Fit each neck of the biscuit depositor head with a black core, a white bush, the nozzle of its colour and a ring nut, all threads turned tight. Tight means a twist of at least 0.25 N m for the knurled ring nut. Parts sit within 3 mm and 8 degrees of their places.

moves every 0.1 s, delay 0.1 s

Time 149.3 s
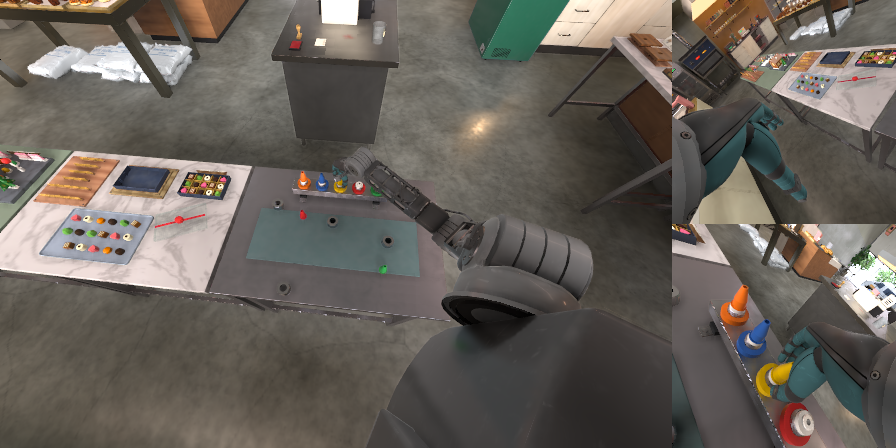C562 R502680400500600501454499589039t515520625i524573626m507573626r490540565e580636314 L378596220499600500587500451096t515512623i521394624m504394625r487393622e425599137 E440562

R500496500
R500491500
R499482500
R498473499
R490471494500501500500
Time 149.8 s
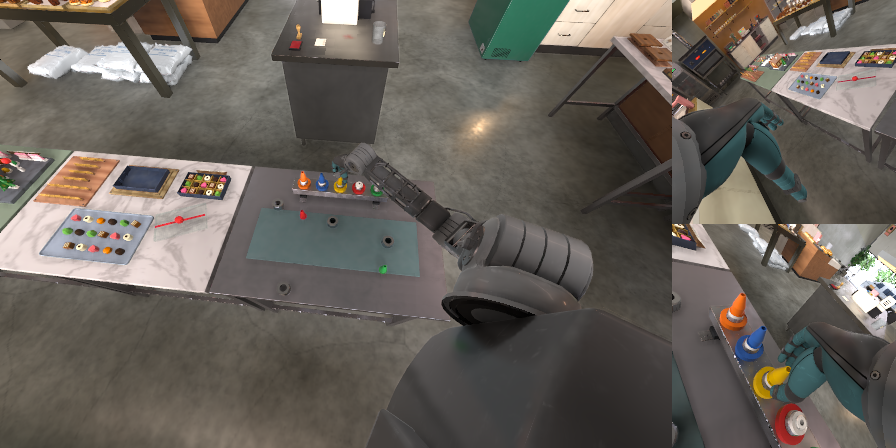C562 R502675400500600502454499589039t515520625i524573626m507573626r490540566e580636315 L378596220499600500587500451096t515512623i521394624m504394625r488393622e425599137 E440562

R479479485e493500504
R468490477
R463498473500501500500
R460508471
R462520472
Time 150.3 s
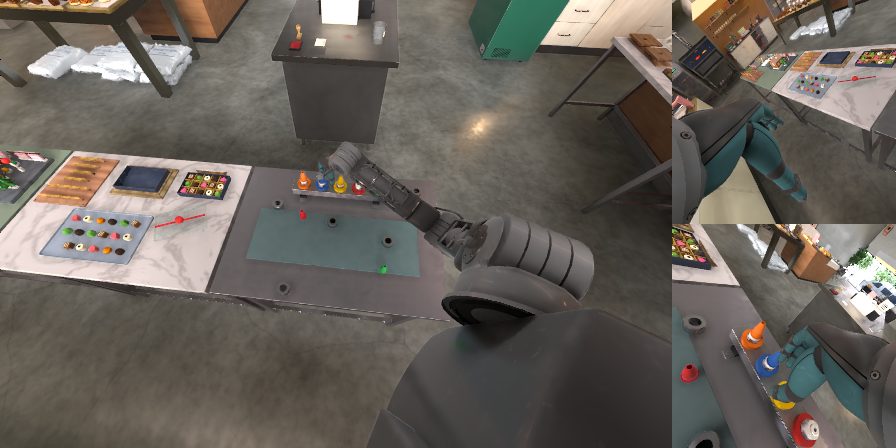C562 R488667389500600502456498590039t515520625i524573626m507573626r490540566e575637316 L378596220499600500587500451096t515512623i521394624m504394625r487393622e425599137 E440562

R465528474500501500500
R468532475
R468533476500501501500
R469534477
R475533481
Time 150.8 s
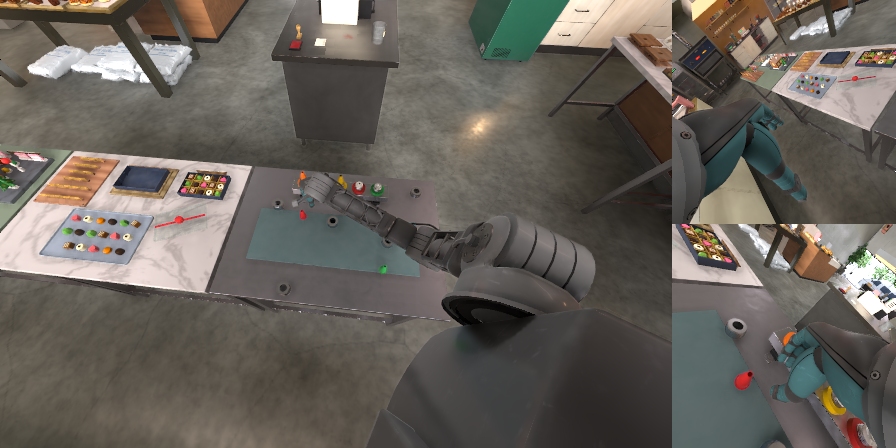C562 R470683375500600502457498590039t515520625i524573626m507573626r490540566e562643309 L378596220499600500587500451096t515512623i521394624m504394625r487393622e425599137 E440562

R484530488500500500500
R493526494
R498521498
R500516500
R500510500
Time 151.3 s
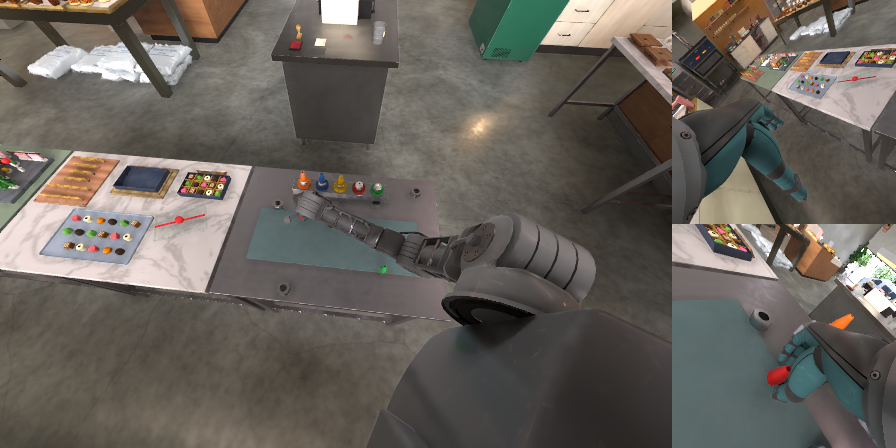C562 R464698371500600501458498591039t515520625i524573626m507573626r490540566e556645304 L378596220499600500587500451096t515512623i521394624m504394625r487393622e425599137 E440562

R500505500
R500502500
hold
hold
Rt500506500i500494500m500494500
hold
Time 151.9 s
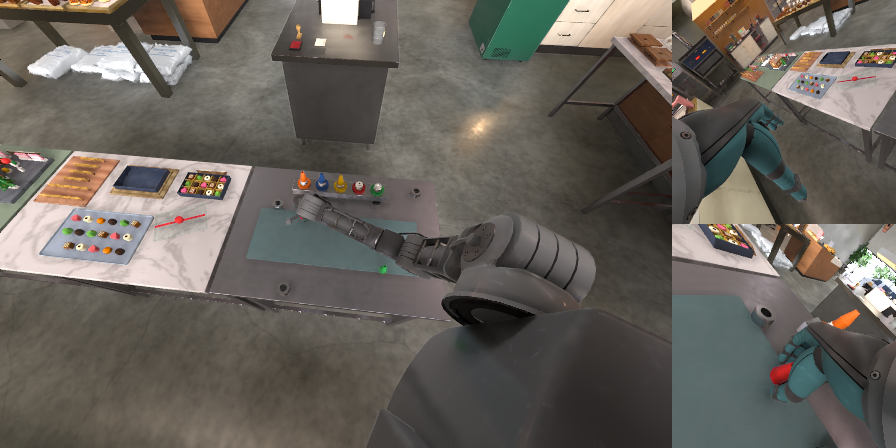C562 R464700371499600502457498590038t515520625i524573626m507573626r490540566e555645304 L378596220499600500587500451096t515512623i521394624m504394625r487393622e425599137 E440562

Ri500494500m500494500
Rt500505500i500494500m500494500
Rt500504500i500494500m500494500
Rt500505500i500494500m500494500
Rt500505500i500494500m500494500
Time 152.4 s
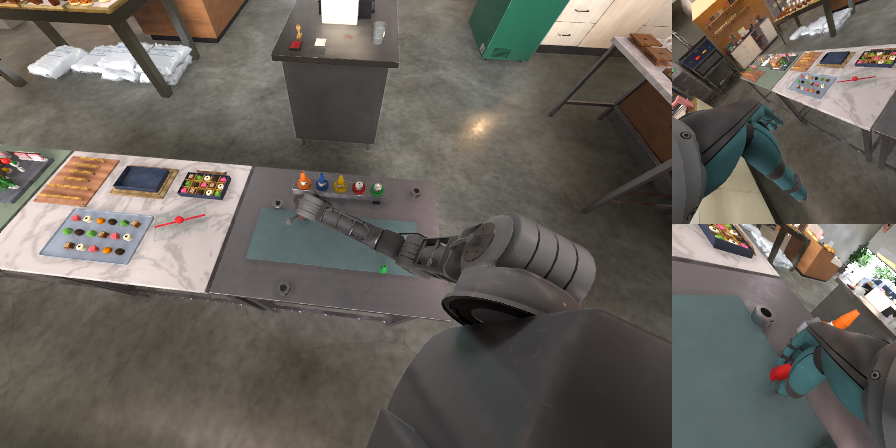C562 R464700371499600502457498590021t515528625i524563626m507563626r490540566e555645304 L378596220499600500587500451096t515512623i521394624m504394625r487393622e425599137 E440562

Rt500502499i500498499m500498499
Rt500507498i499497499m499497498r500500499
Rt501512497i499496498m499495497r500500497
R500499500t501513496i499495498m499494497
R501495500t501512497r500500497
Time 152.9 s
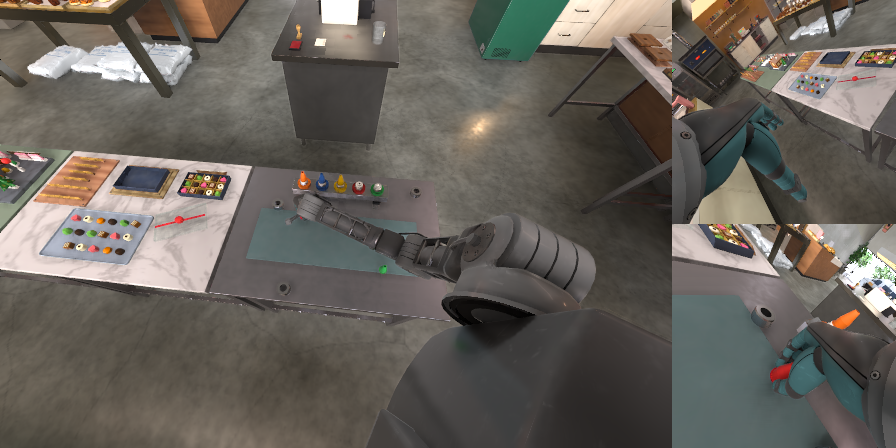C562 R464700371500600502457498590018t515529624i524561626m506562626r490540564e555645304 L378596220499600500587500451096t515512623i521394624m504394625r487393622e425599137 E440562

R503489501t501512497i499494498m500493497r500500497
R509481505i499493498m500492497
R517474510r500500497e517496509
R527470514e525494511
R534469516r500501497
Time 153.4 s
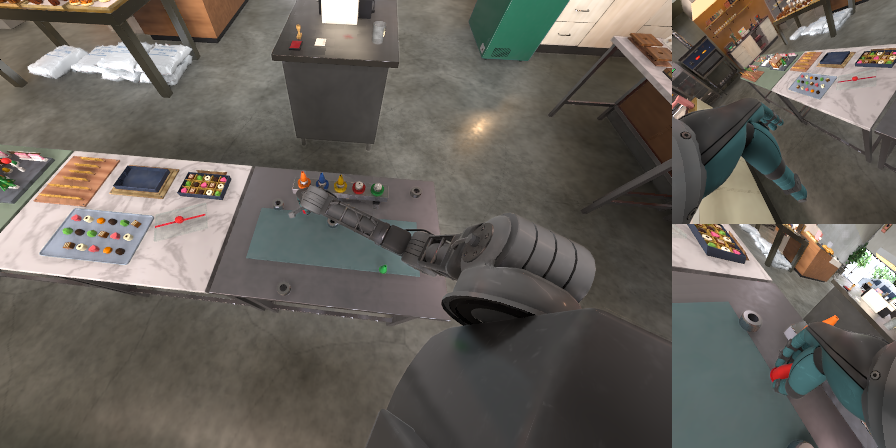C562 R469690374499600502457498590018t515529624i524561625m506562626r490540560e559644306 L378596220499600500587500451096t515512623i521394624m504394625r487393622e425599137 E440562

R538470517
R538471518
R538471519r500501498
R538472519
R539473518
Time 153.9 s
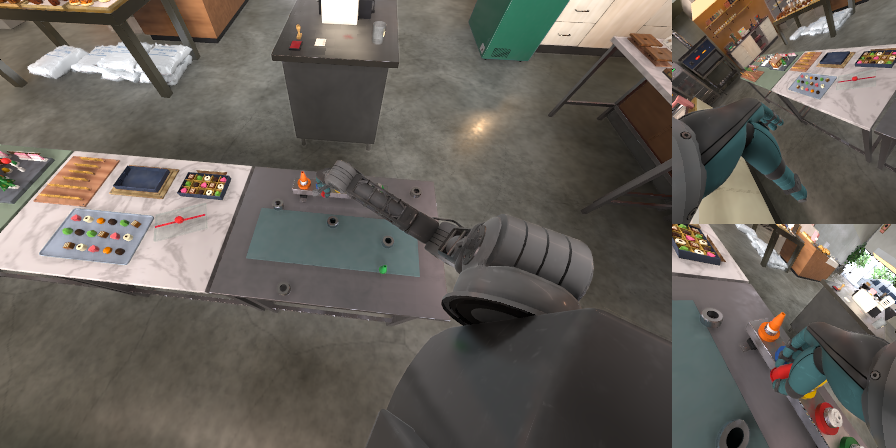C562 R489674383499600502457498590018t515529624i524561625m506562626r490542557e575640311 L378596220500600500587500451096t515512623i521394624m504394625r487393622e425599137 E440562

R540477518
R542488520
R543500520
R540512518
R534519515
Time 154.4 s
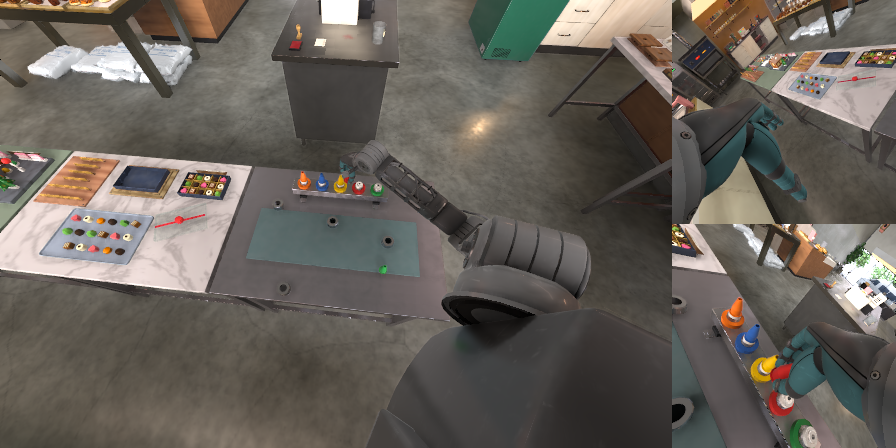C562 R511667393499600502457498590018t515529624i524561625m506562626r490542556e589634311 L378596220500600500587500451096t515512623i521394624m504394625r487393622e425599137 E440562

R525519510
R517516507
R510512504
R505508502
hold
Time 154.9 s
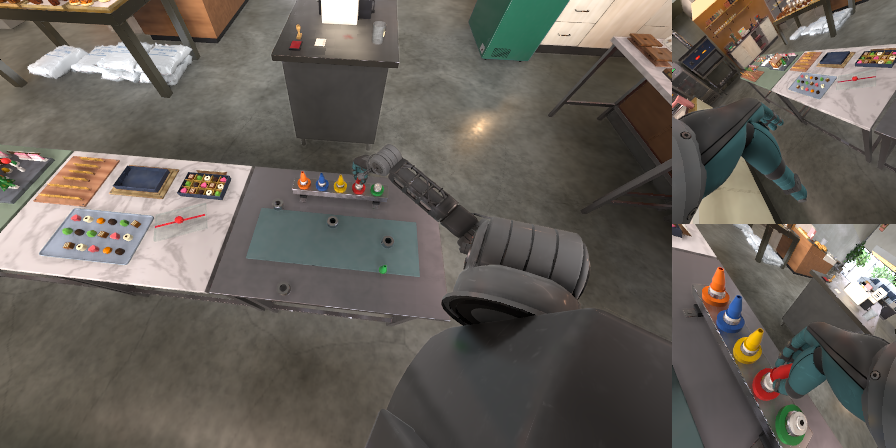C562 R521676398499600501457499590018t515529624i524561625m506562626r490542556e595633308 L378596220499600500587500451096t515512623i521394624m504394625r487393622e425599137 E440562

hold
hold
hold
R499503500
R499505500
R499507500
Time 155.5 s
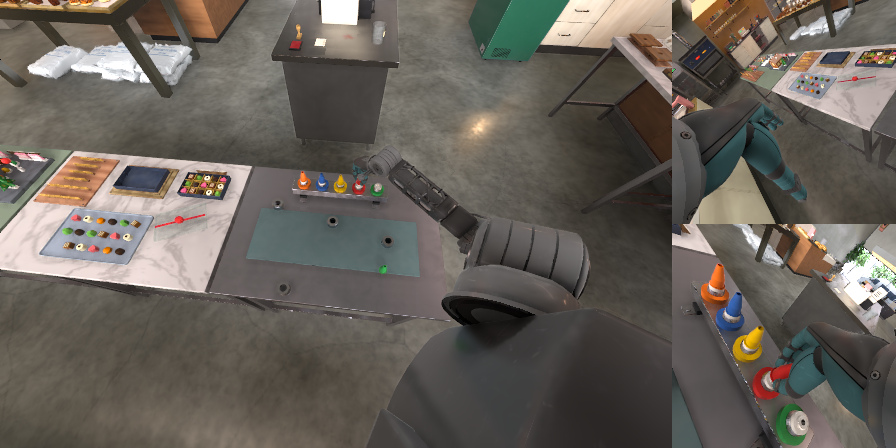C562 R521677398500600502457498590018t515529624i524561625m506562626r490542556e594633308 L378596220499600500587500451096t515512623i521394624m504394625r487393622e425599137 E440562

R500507500
R500506500
R500504500
R500502500
hold
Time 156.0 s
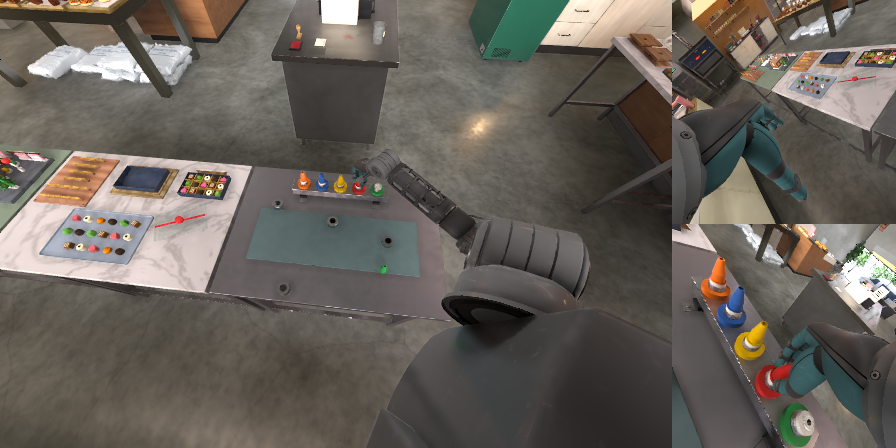C562 R521680398500600502457498590018t515529624i524561625m506562626r490542556e594634308 L378596220499600500587500451096t515512623i521394624m504394625r487393622e425599137 E440562

hold
Rt500506498i499497499m500496498
Rt500499500i500499500m500499500
Rt500498500i500502500m500502500
Rt500496500i500504500m500505500
Rt500491500i500512500m500513500r500499502
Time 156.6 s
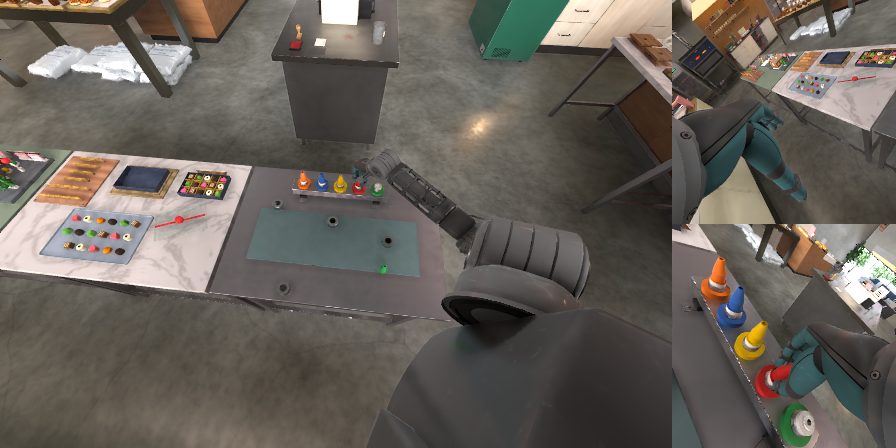C562 R521680398500600502457498590020t515527624i524562625m506562626r490542556e594634308 L378596220499600500587500451096t515512623i521394624m504394625r487393622e425599137 E440562

Ri500511500m500510500r500499505
Rt500496500r500498507
Ri500502500
Rr500500505
Rm500500499r500500503
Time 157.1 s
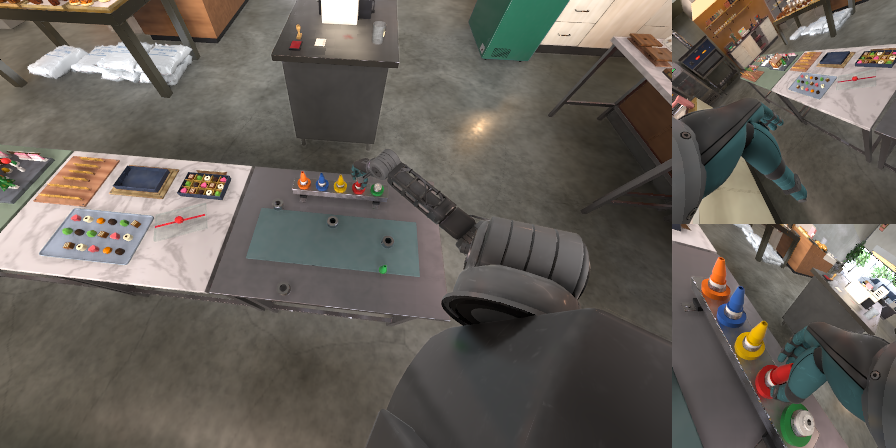C562 R521680398500600502457498590039t515520624i524573625m506574626r490540562e594634308 L378596220499600500587500451096t515512623i521394624m504394625r488393622e425599137 E440562

hold
R500499500r500500501
R500495500
R500490500
R500482499500501500500
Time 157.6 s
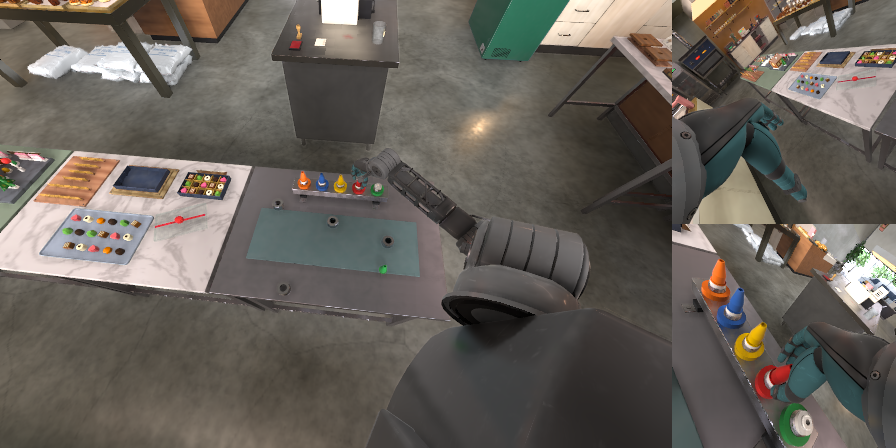C562 R521679398500600502457498590038t515520624i524573625m506574625r490540566e594633308 L378596220499600500587500451096t515512623i521394624m504394625r487393622e425599137 E440562

R501471497500503500500
R503469487500507500500
R506476474500513500500e506504484
R508490461499519500500
R510500453499522500500
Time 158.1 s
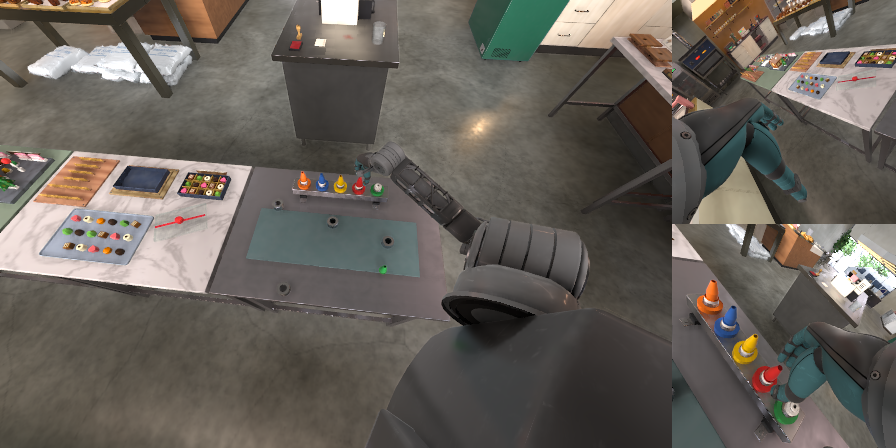C562 R523666390499600502471498596038t515520624i524573625m506574625r490540566e596633305 L378596220499600500587500451096t515512623i521394624m504394625r487393622e425599137 E440562

R511507450500522500500
R512510449500520499500
R512512449500517499500
R511512450500515500500e507500457
R511513450499513500500e518490467
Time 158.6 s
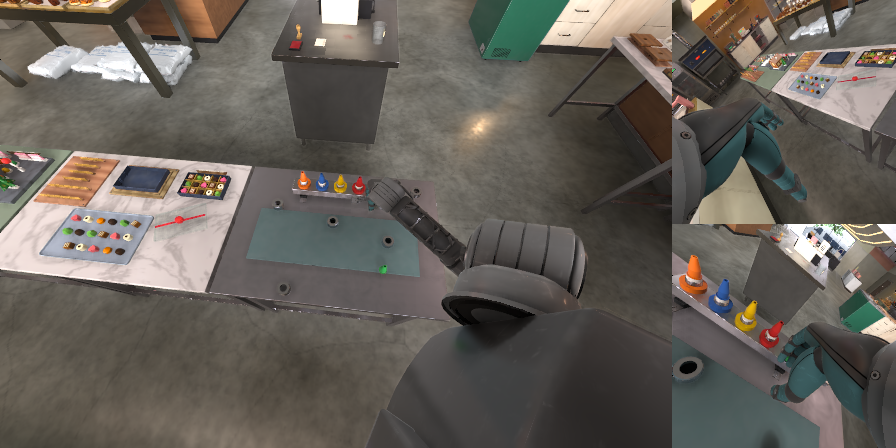C562 R530670363499600502507498600038t515520624i524573625m506574625r490540566e597640281 L378596220499600500587500451096t515512623i521394624m504394625r487393622e425599137 E440562

R512514451499511500500e526482476
R512515451500508499500e528479480
R511517451500506499500e529477485
R511518451499504500500e524477481
R511518452e523475483
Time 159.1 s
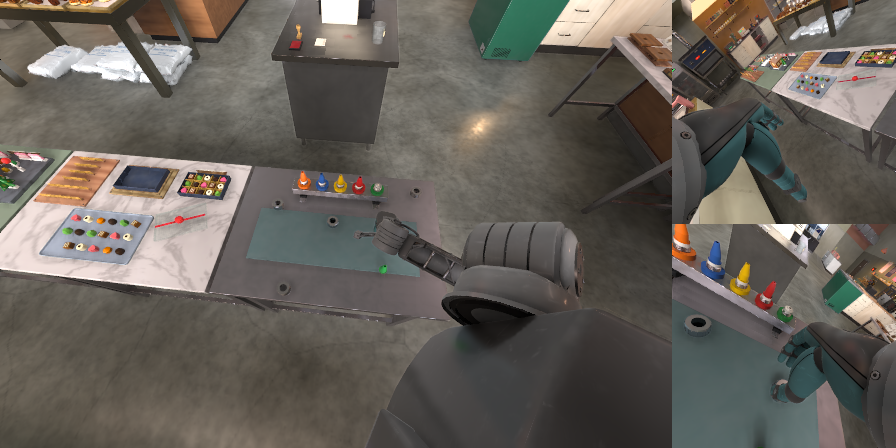C562 R536679337500600502524498597038t515520624i524573625m506574625r490540566e610630267 L378596220499600500587500451096t515512623i521394624m504394625r487393622e425599137 E440562

R510520453e522475489
R510522456500499500500e517477488
R508525466500498500500e509485487
R504528479e502496491
R502527492499499500500
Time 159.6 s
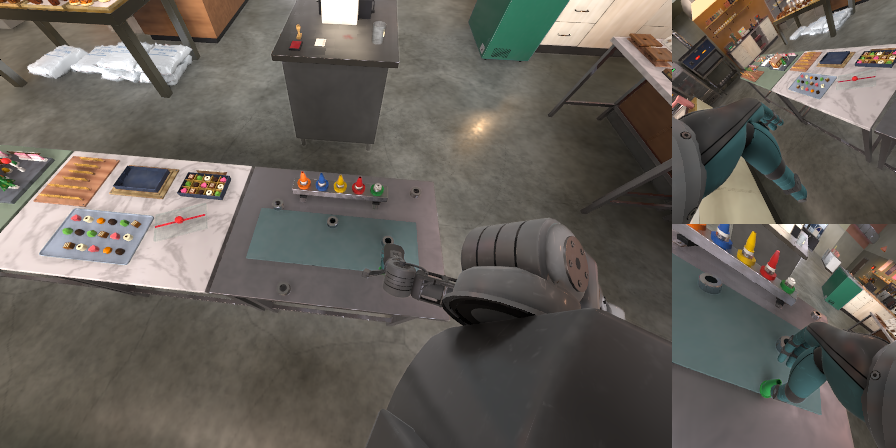C562 R541691315500600502523499597038t515520624i524573625m506574625r490540566e619619259 L378596220499600500587500451096t515512623i521394624m504394625r487393622e425599137 E440562

R500523498
R500516499
R500510500
R501506500
hold
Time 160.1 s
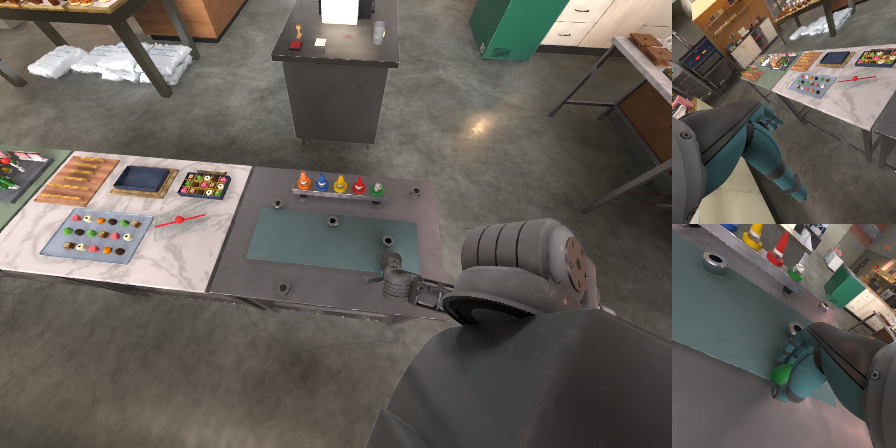C562 R542700313500600501522499597038t515520624i524573625m506574625r490540566e618621258 L378596220499600500587500451096t515512623i521394624m504394625r487393622e425599137 E440562

hold
hold
Rt500505500i500495500m500496500
hold
Rt500505500i500495500m500496500
Rt500504500i500495500m500496500
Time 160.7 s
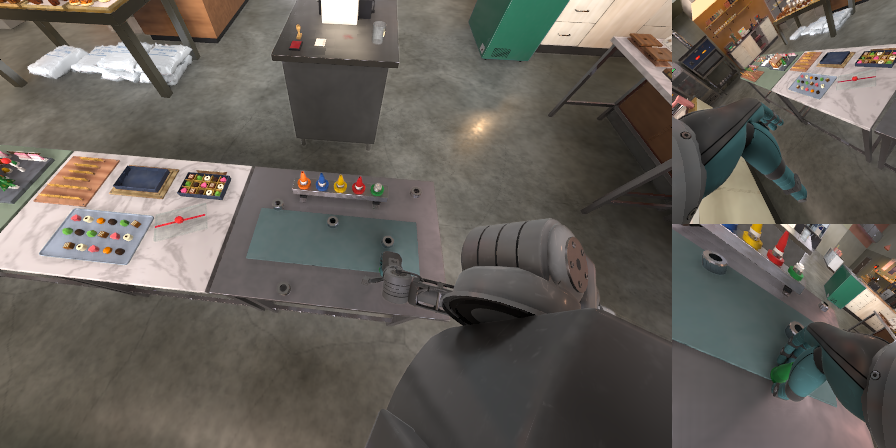C562 R542701313500600501522499597031t515524624i524569625m506570625r490540566e618621258 L378596220499600500587500451096t515512623i521394624m504394625r487393622e425599137 E440562

Rt500504500i500495500m500496500
Rt500504500i500495500m500496500
Rt500504500i499495500m500496500
Rt500504500i499495500m500496500
Rt500499500i500499500m500496500
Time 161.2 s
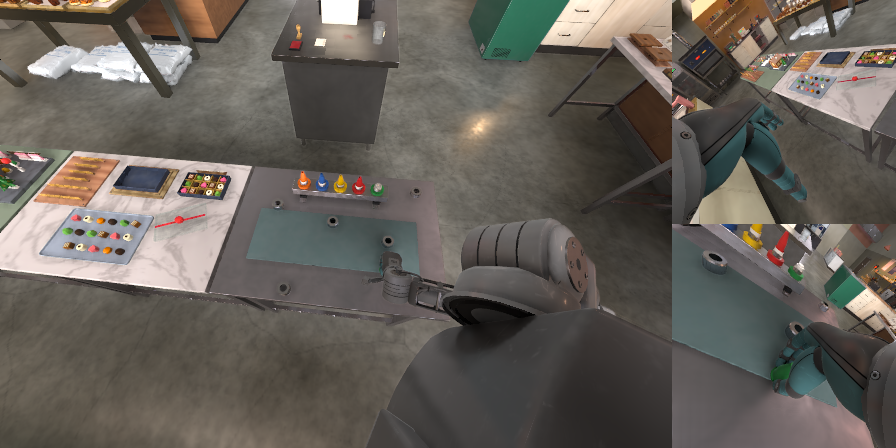C562 R542701313500600501522499597020t515529625i524563626m506565625r490540566e618621258 L378596220499600500587500451096t515512623i521394624m504394625r487393622e425599137 E440562

Rm500496500
Rt501505499i500497499m501500500
Rt501511497i499494498m500499499r500500499
Rt501512498r500500497
Rm500497499
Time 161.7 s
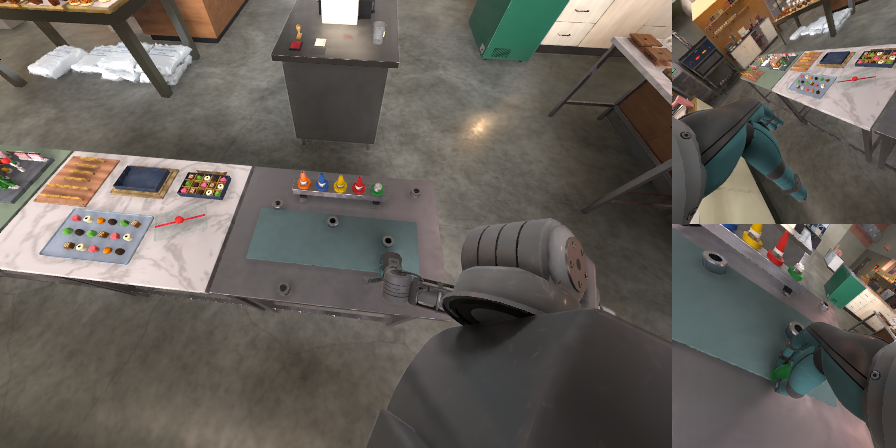C562 R542701313500600501522499597018t515529624i524561626m506563625r490540565e618621258 L378596220499600500587500451096t515512623i521394624m504394625r487393622e425599137 E440562

R500497501t501509498r500500497
R499491502r500500497
R500485510500503500500i499494498m500496498
R500480523500506500500r500500497e497505507
R499478536500508500500t501510497r500501497e493512513
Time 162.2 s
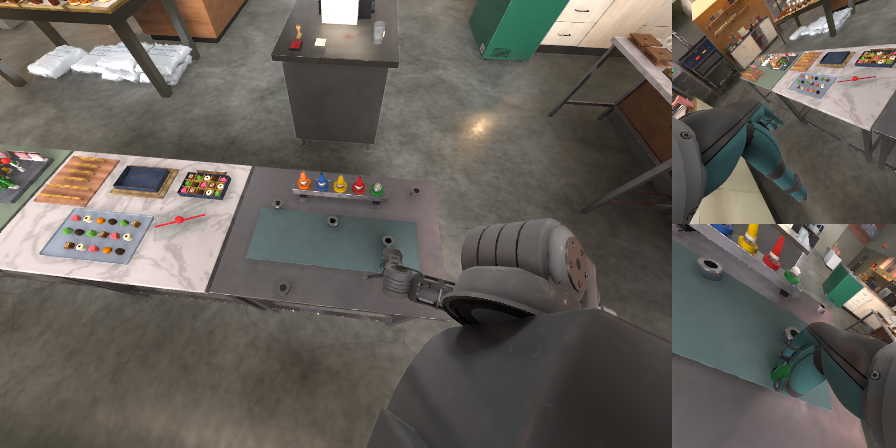C562 R542696316500600501525499597018t515530625i524561625m506563625r490540561e618621258 L378596220499600500587500451096t515512623i521394624m504394625r488393622e425599137 E440562

R499479546500510500500e488518518
R500481551500509500500r500501498e485520522
R500482553500507500500r500501498e485518527
R500483553500505500500i499494499e486516531
R500484553t501511497r500501499e487512533
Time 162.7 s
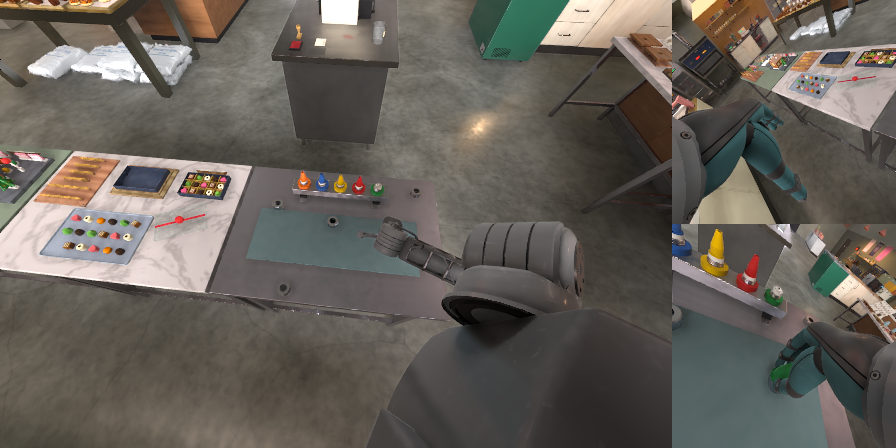C562 R541685342499600500539500592017t515530624i524561625m506563625r490542557e611629269 L378596220499600500587500451096t515512623i521394624m504394625r488393622e425599137 E440562

R500485554501499499500i499493498e489508535
R500486554501496499500e492503536
R500488555500494500500m500495498e494499537
R500489555500491500500i498493498e496496537
R500490553501489500500t502512497e498492535
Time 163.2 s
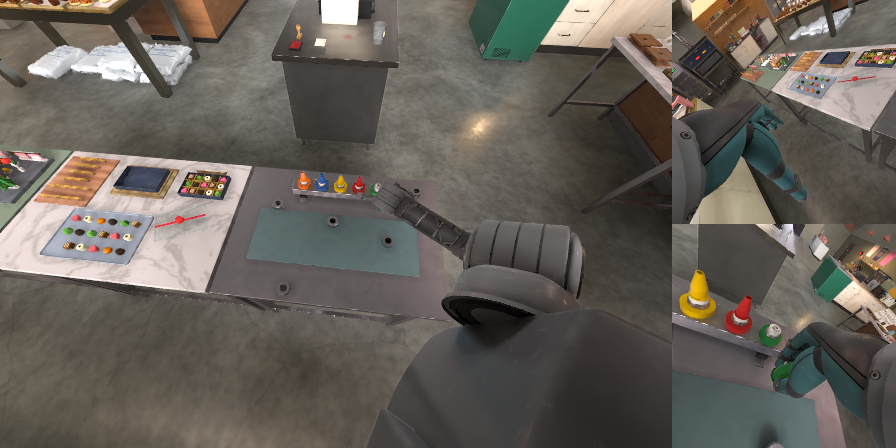C562 R541678371500600500534500594017t515530624i525561626m506563625r490543556e606633288 L378596220499600500587500451096t515512623i521394624m504394625r487393622e426599137 E440562

R500492551501487500500
R501496544500487500500
R500501532500489501500
R500504520501493501500
R500506510501496500500
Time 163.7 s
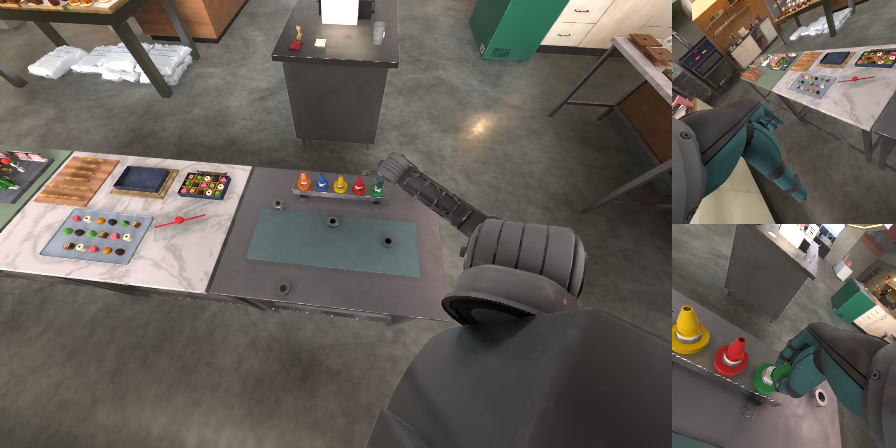C562 R541675394500600501513499599017t515530624i524561626m507563625r490543556e604628304 L378596220499600500587500451096t515512623i521394624m504394625r487393622e425599137 E440562

R500504505
R500502502500499500500
hold
hold
R500502499
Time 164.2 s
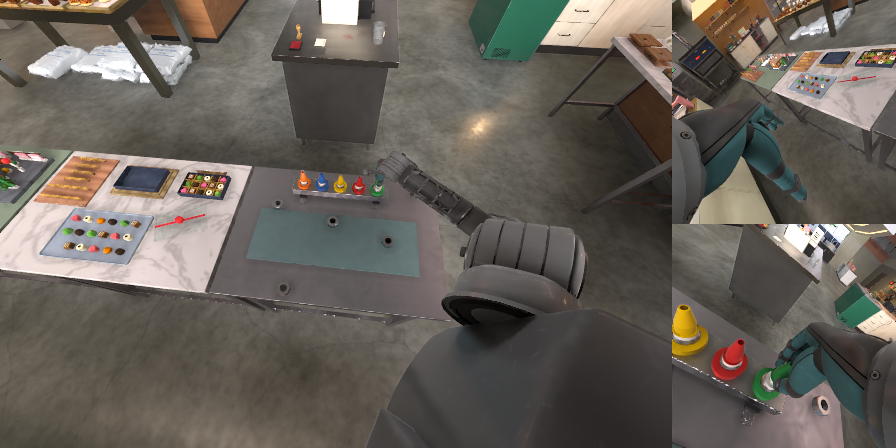C562 R541677396500600501510499599017t515530624i524561626m507563625r490543556e604628306 L378596220499600500587500451096t515512623i521394624m504394625r487393622e425599137 E440562

R499505499
R499507499
R500507500
R501506500
R500505500
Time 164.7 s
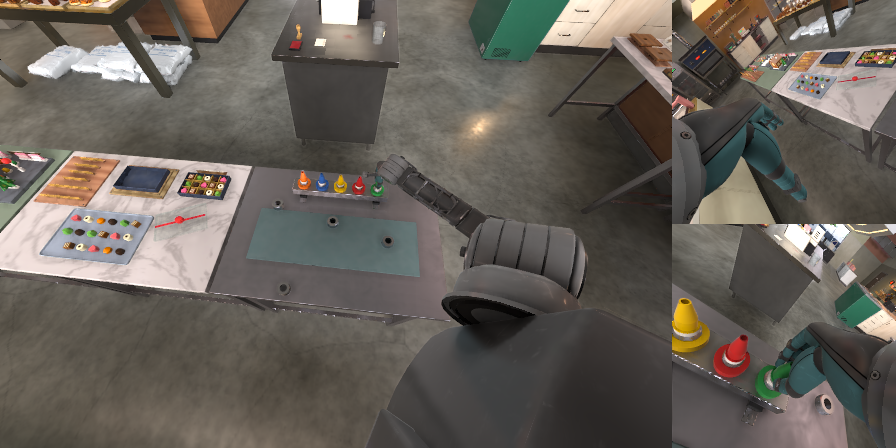C562 R540680396500600501511499599017t515530624i524561626m507563625r490543556e603628305 L378596220499600500587500451096t515512623i521394624m504394625r487393622e425599137 E440562

hold
hold
hold
hold
Rt501509498i499494498m499497499
Rt500503500i500498500m500499500
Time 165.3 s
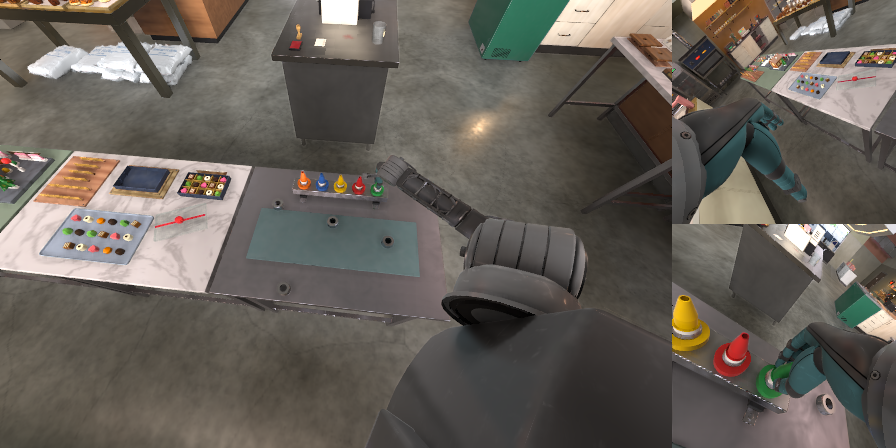C562 R540680396500600501511499599017t515530624i524561626m507563625r490543556e603629305 L378596220499600500587500451096t515512623i521394624m504394625r487393622e425599137 E440562

Rt500499500i500501500m500501500
Rt500497500i500504500m501503500
Rt500495500i500505500m500505500
Rt500483499i501519499m500517500r500499504
Rt500483499i499519499m500517500r500499505
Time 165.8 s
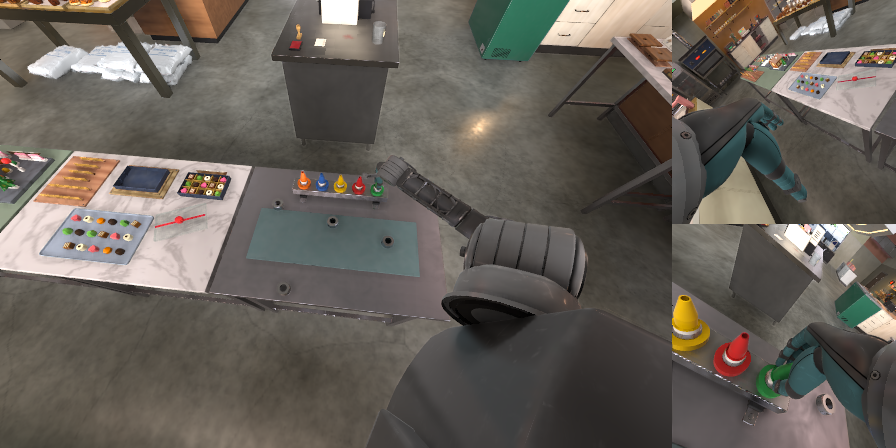C562 R540680396500600501511499599024t515527625i524565626m507566625r490543556e603629305 L378596220499600500587500451096t515512623i521394624m504394625r487393622e425599137 E440562

Rm500513500r500499505
Rt500495500i499505500r500499505
Rr500499505
hold
hold
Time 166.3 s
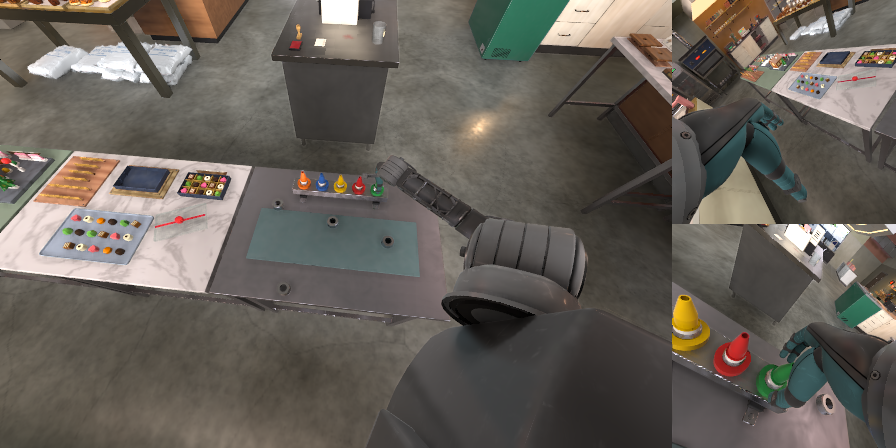C562 R540680396500600501511499599058t515510624i524583625m507583625r490541564e603629305 L378596220499600500587500451096t515512623i521394624m504394625r487393622e425599137 E440562

hold
R500499500
R500498500
R500493500
R499486499e504495503
R495475495500499500500e506493504
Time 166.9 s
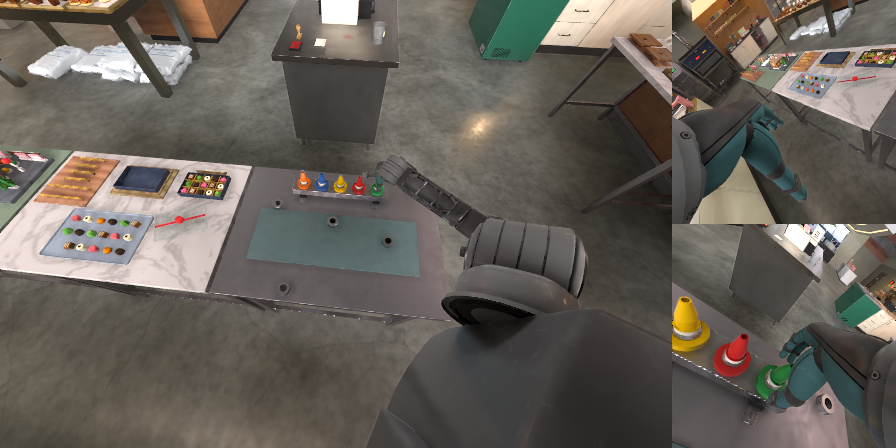C562 R540679396500600501511499599057t515510624i524583625m507583625r490541566e603629305 L378596220499600500587500451096t515512623i521394624m504394625r487393622e425599137 E440562

R490467489500498500500e505495503
R481472480500497500500e502498501
R474483472500496500500e499501499
R468495465500494500500e497504497
R465503461499494500500e495506497
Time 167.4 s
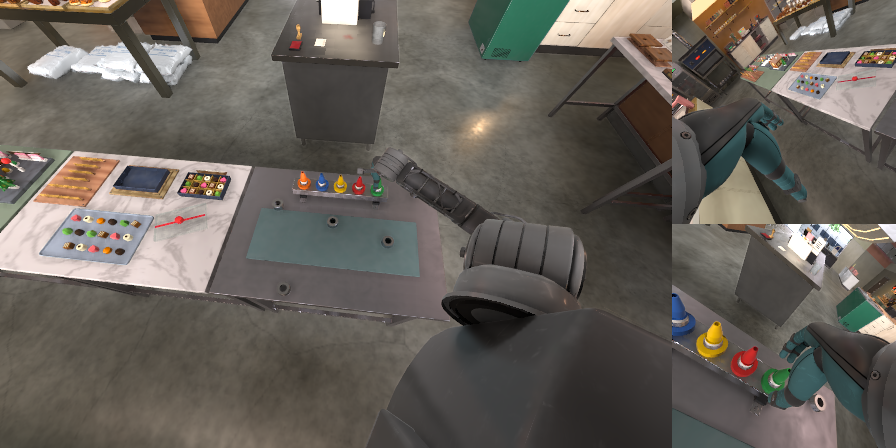C562 R533666388500600502506498600057t515510624i524583625m507583625r490541566e605627306 L378596220499600500587500451096t515512623i521394624m504394625r487393622e425599137 E440562

R464506460499494500500
R464506461500494500500
R464507460500493500500
R464508460500493500500e487509500
R464509460499493500500e485510501
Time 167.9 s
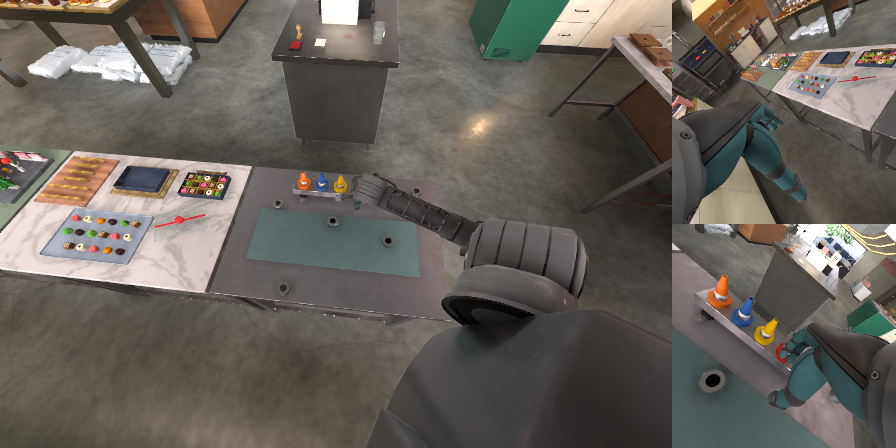C562 R514669366500600502494498600057t515510624i524583625m507583625r490541566e600631304 L378596220499600500587500451096t515512623i521394624m504394625r487393622e425599137 E440562

R464509461499494500500e481512499
R464510461500494501500e479514496
R464511460500494501500e478514495
R465513460499493500500
R465513461499493500500
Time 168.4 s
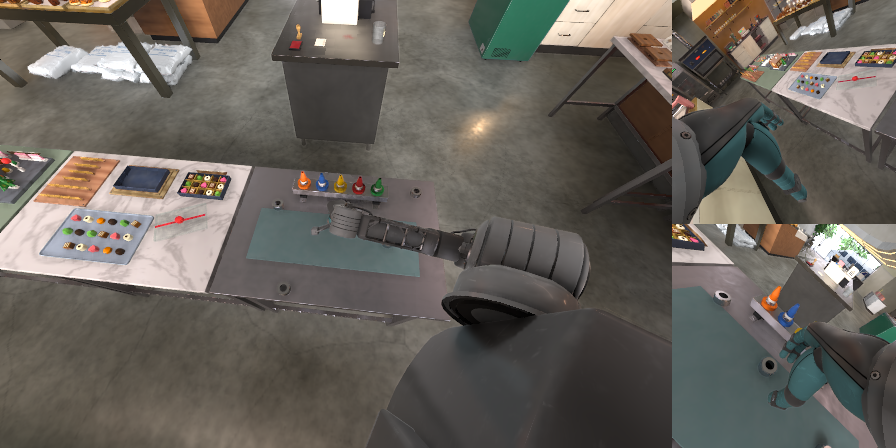C562 R495674344500600502483498598057t515510624i524583625m507583625r490541566e590638303 L378596220499600500587500451096t515512623i521394624m504394625r488393622e425599137 E440562

R465513461500494500500
R465514461500494500500
R465515461500494500500e473511489
R465516461499493501500e473510489
R465516461499493501500e472509487
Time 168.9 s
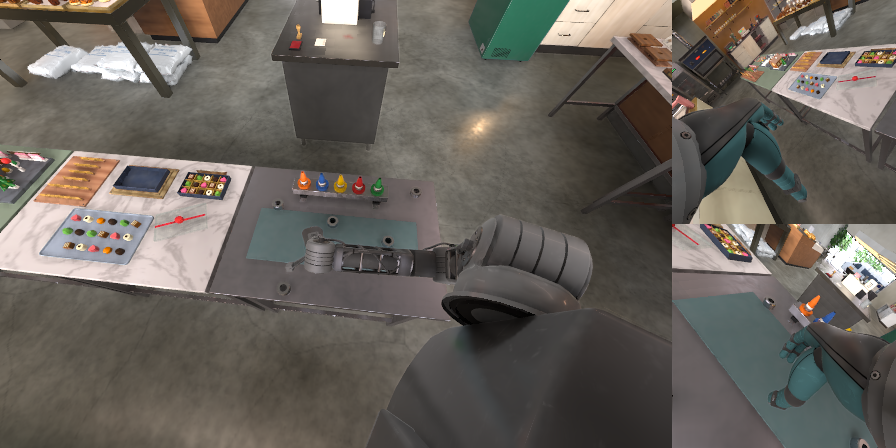C562 R476682323500600502471498596057t515510624i524583625m507583625r490541566e575645297 L378596220499600500587500451096t515512623i521394624m504394625r487393622e425599137 E440562

R466516461500494500500e471508485
R466516462500494500500e471506484
R467517463500494500500e472505485
R473517469500495501500e476503492
R480516477499496501500e481500503
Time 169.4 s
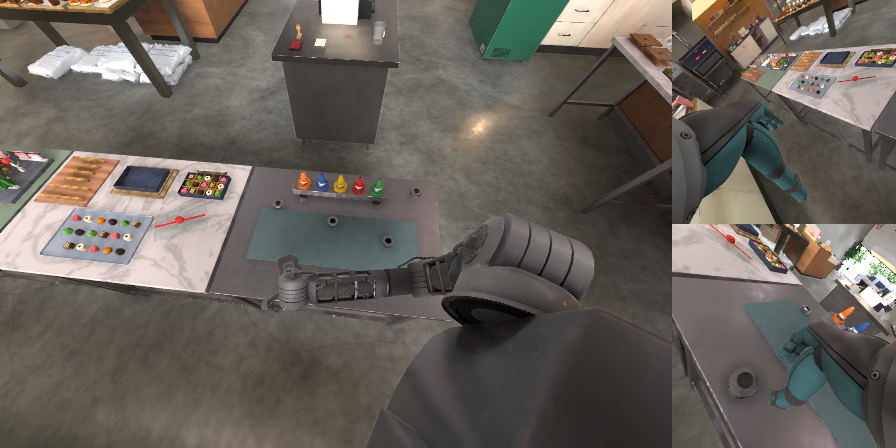C562 R458691302500600502460499592057t515510624i524583625m507583625r490541566e559649289 L378596220499600500587500451096t515512623i521394624m504394625r488393622e425599137 E440562

R489516488e489499506
R496516495500499500500e495499502
R499513498
R500508499
hold
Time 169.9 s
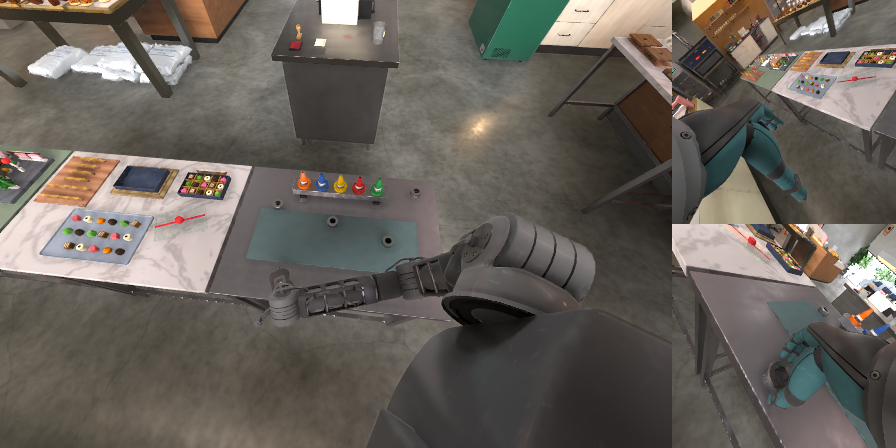C562 R452699295500600502457499590057t515510624i524583625m507583625r490541566e554649290 L378596220499600500587500451096t515512623i521394624m504394625r487393622e425599137 E440562

hold
hold
R500501500t500506500i500495500m500495500
hold
R500500500i500495500
Rt500504500i500495500m500495500
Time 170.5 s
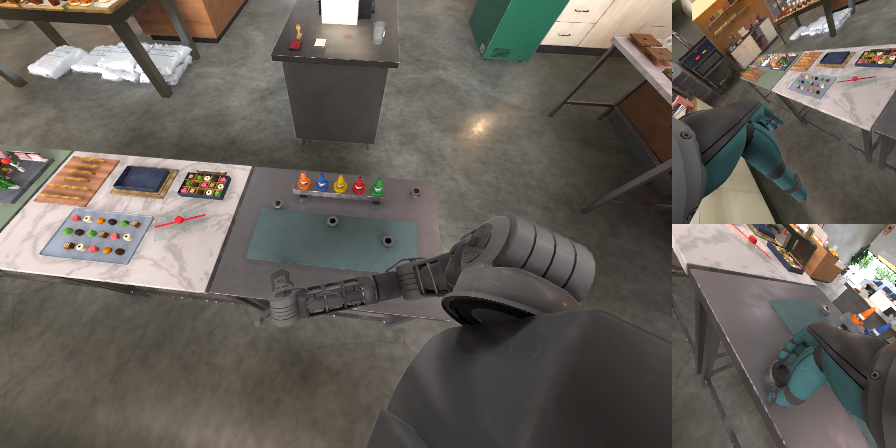C562 R452700295500600501457499590050t515514624i524579625m507579625r490541566e554649289 L378596220499600500587500451096t515512623i521394624m504394625r487393622e425599137 E440562

Rt500504500i500495500m500495500
Ri500495500
Rt500499500i500495500m500495500
Rt500503500i500498500m500499500
Rt501512498i499495499m500496499r500500498
Rt502522496i499493498m499493498r500500497
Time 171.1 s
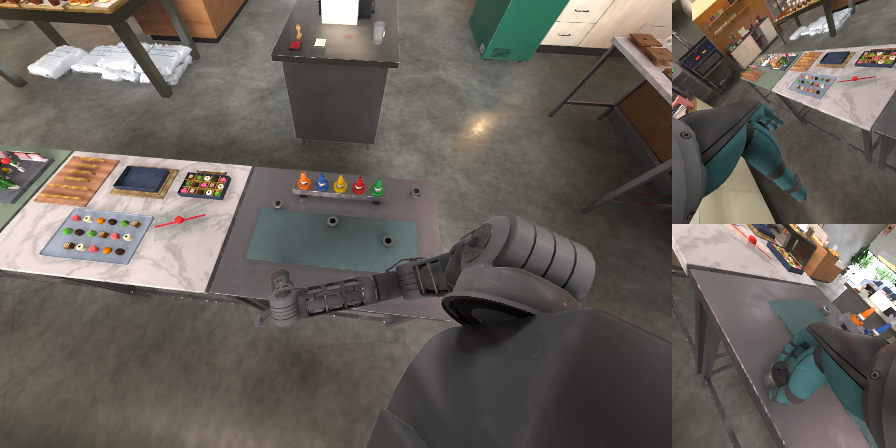C562 R452700296500600501457499590042t515516625i524572626m507573625r490541566e554649289 L378596220499600500587500451096t515512623i521394624m504394625r487393622e425599137 E440562

R500497501t502523495i499491498m499491497
R500491502t502523495i499488498m500489497r500500497
R501484510500503500500r500500497
R502479522500506500500
R504477535500508500500r500500497
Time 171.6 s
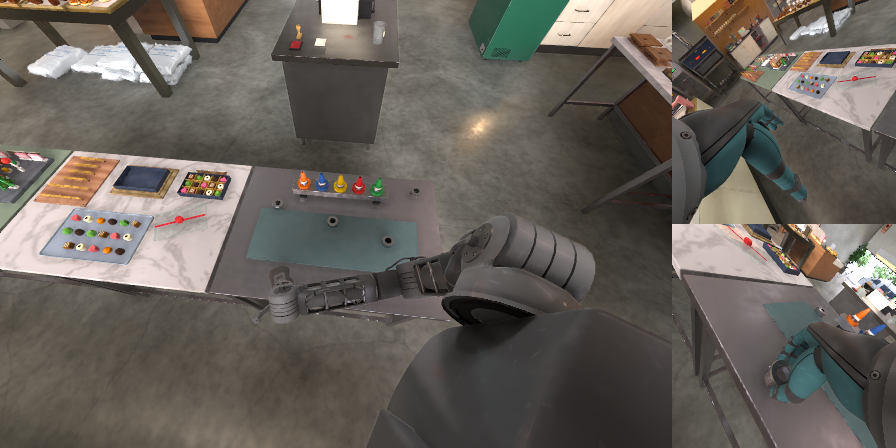C562 R453696298500600501460499591038t515519624i524572626m507573625r490541561e554649290 L378596220499600500587500451096t515512623i521394624m504394625r487393622e425599137 E440562

R505477545500510500500
R506478550500510500500i498489497r500501497e498495518
R506478552500510500500e498494521
R506479552500508500500
R505480551500507500500r499501499
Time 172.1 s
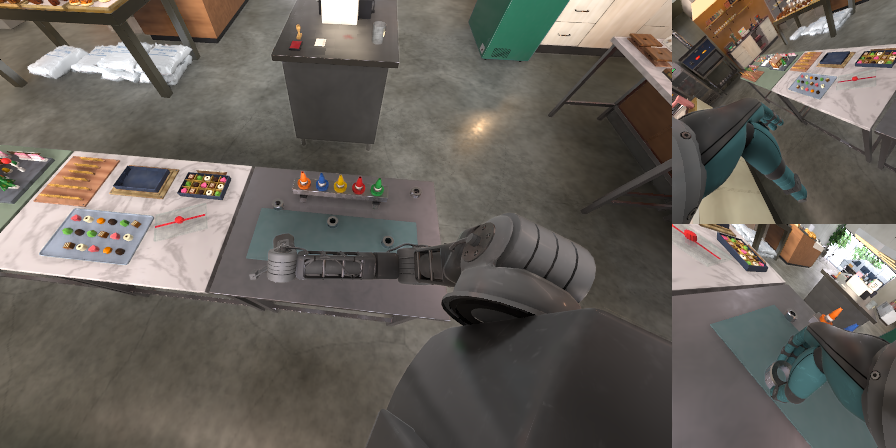C562 R455684323500600501476499597038t515519624i524572625m507573625r490541557e553647298 L378596220499600500587500451096t515512623i521394624m504394625r487393622e425599137 E440562

R506481552501505500500
R506482552501504500500
R506483553
R506484553e499488525
R506484553e500487526
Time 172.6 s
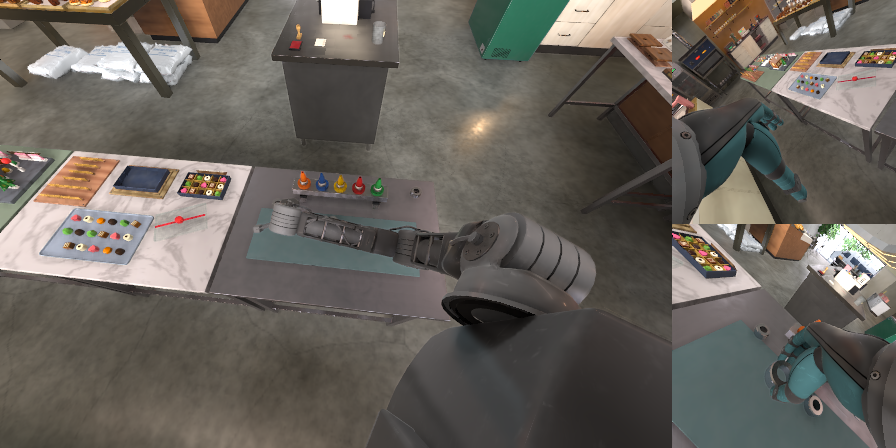C562 R458674352500600501483499599038t515519624i524572625m507573625r489542556e552643308 L378596220499600500587500451096t515512623i521394624m504394625r487393622e425599137 E440562

R507485554500499500500
R506487553500497500500
R506488553500495500500
R506488554501493500500
R506489554501492500500
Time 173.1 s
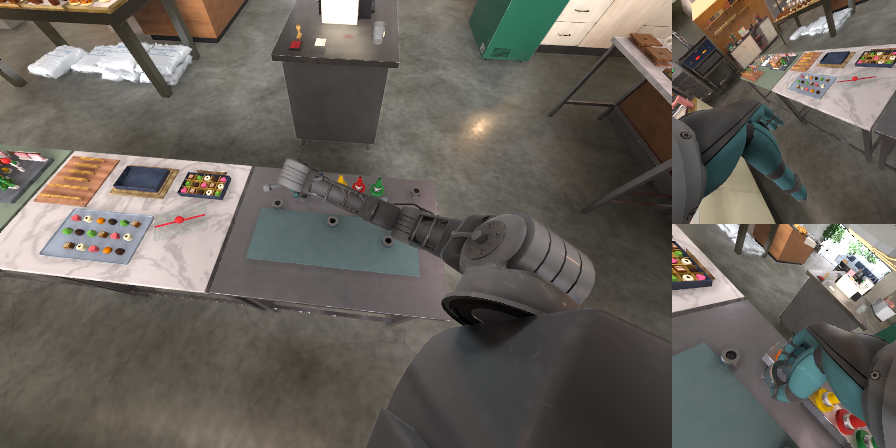C562 R462666381500600501478499598038t515519624i524572625m507573625r489542556e552636321 L378596220499600500587500451096t515512623i521394624m504394625r487393622e425599137 E440562

R506493551500491500500
R506500546500491500500
R504509534501493501500
R502517517501496501500
R500519505500498500500
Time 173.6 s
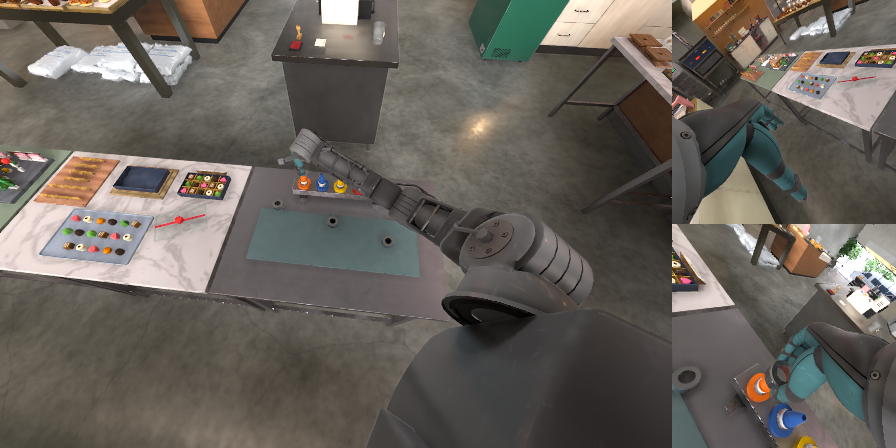C562 R464666404500600502464498593038t515519624i524572625m507573625r489542556e550628330 L378596220499600500587500451096t515512623i521394624m504394625r488393622e425599137 E440562

R500515500
R500508500
hold
hold
hold
